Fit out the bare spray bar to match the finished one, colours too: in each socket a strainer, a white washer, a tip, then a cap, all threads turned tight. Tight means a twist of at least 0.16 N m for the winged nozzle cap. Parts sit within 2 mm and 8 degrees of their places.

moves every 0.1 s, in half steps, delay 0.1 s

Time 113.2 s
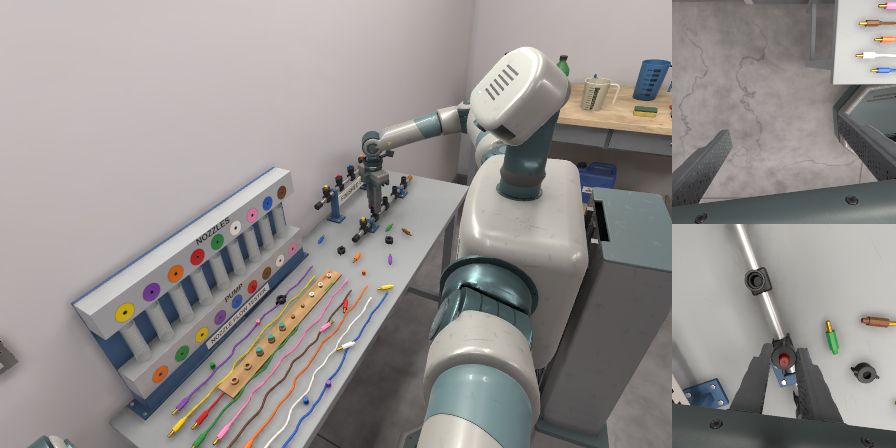C535 R518706566500600500532500405028e600617555 L428658288500600500540500592128e500580243

R499500497499650502500
R501500498500650500500
R501500498500652500500e500498500
R501500498500652500500
R501500498500652500500
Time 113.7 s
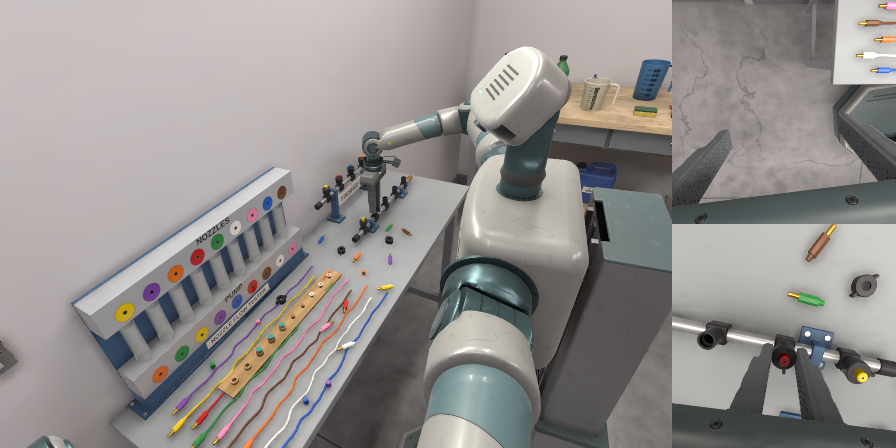C535 R518706565500600500445500416028e600618555 L428658288500600500540500592128e500580243

R501500498500650500500
R501500498500650500500
R501500498500650500500
R501500498500650500500e497496501
R501500498500648500500
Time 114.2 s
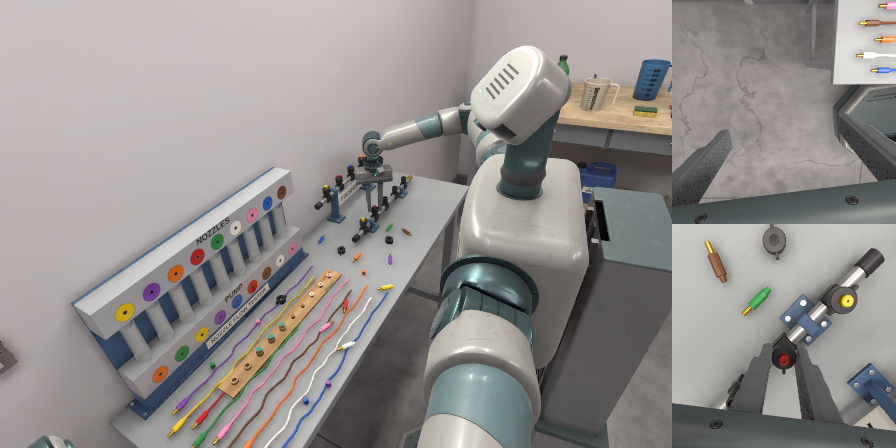C535 R518706565500600500400500503028e600618555 L428658288500600500540500592128e499580243

R501500498500636500500
R501498498500620500500
R501498498500594500500
R503498499500572500500
R503498499500544500500
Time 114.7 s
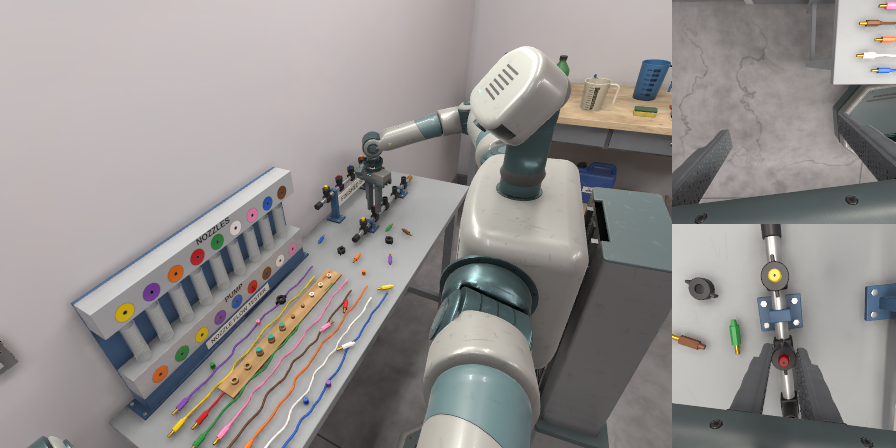C535 R518706565500600500437499577027e600618555 L428658288500600500540500592128e500580243

hold
R503498499500512500500
hold
hold
hold
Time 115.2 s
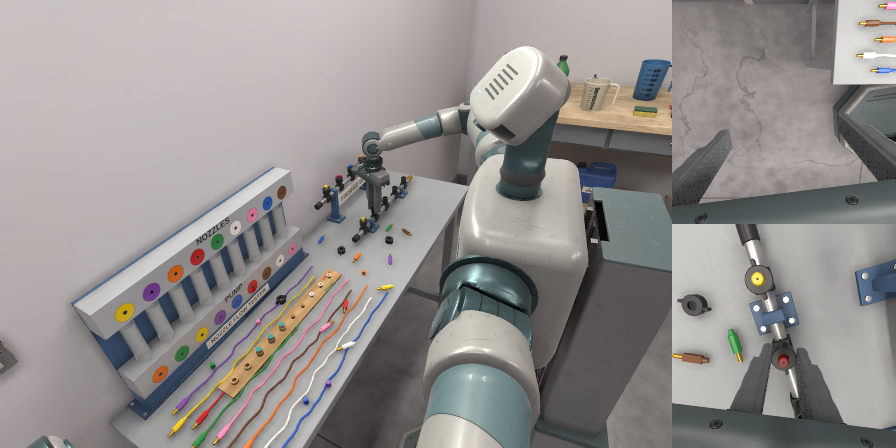C535 R518706565500600501444499583027e600618555 L428658288500600500540500592128e500580243

R503498499500502500510
hold
hold
hold
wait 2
R503486499
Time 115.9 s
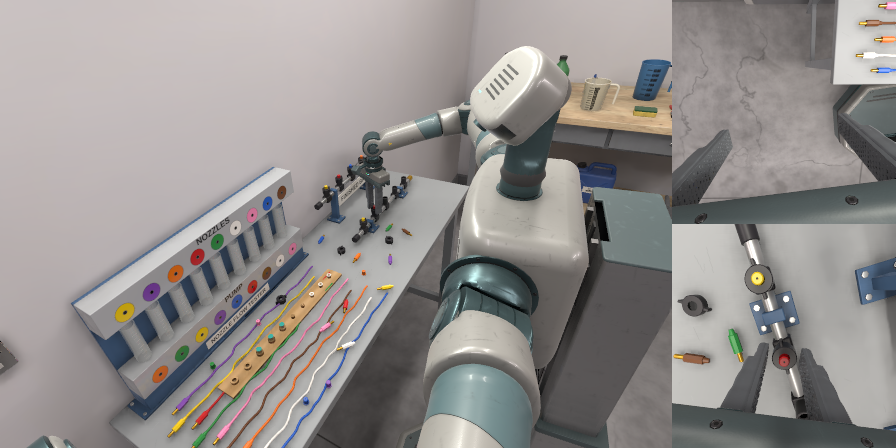C535 R518706565500600500445500584037e600618555 L428658288500600500540500592128e499580243

R503474499
R501460498
R498454495
R489454477500498500500
R475460455500494500500
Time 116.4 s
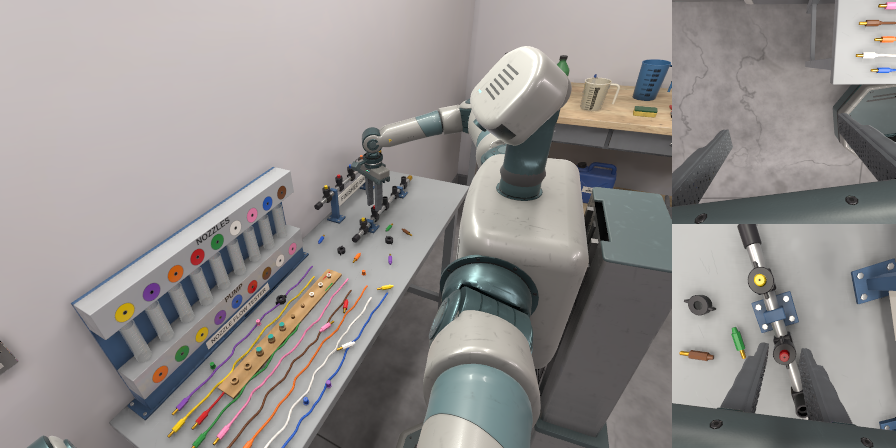C535 R518701565500600501445499584037e601616555 L428658288500600500540500592128e500580243

R458472425500488500500
R443484401500484500500e440500505
R434494386498478499500e425502505
R429500377498474499500e411506503
R428504374498472499500e405510500
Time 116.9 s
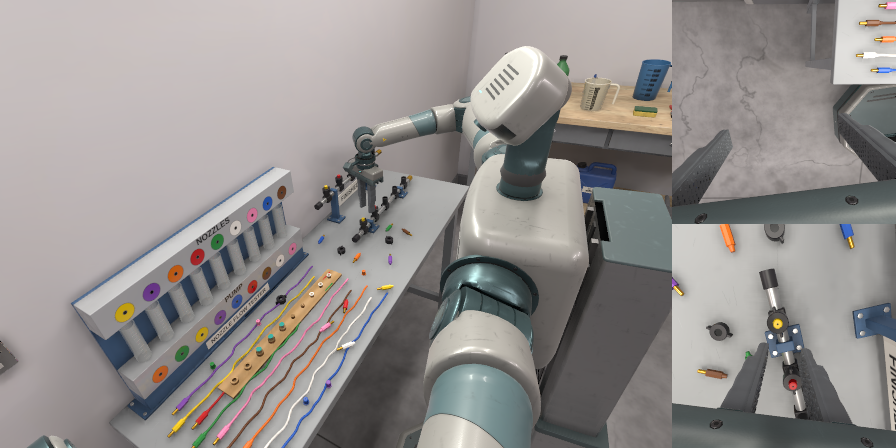C535 R508697549500600501438500578037e590616555 L428658288500600500540500592128e499580243

R428504374500470500497e396510496
R428506374500468500500
R429506372500466500500
R429506372499464502500
R427506371499462502500
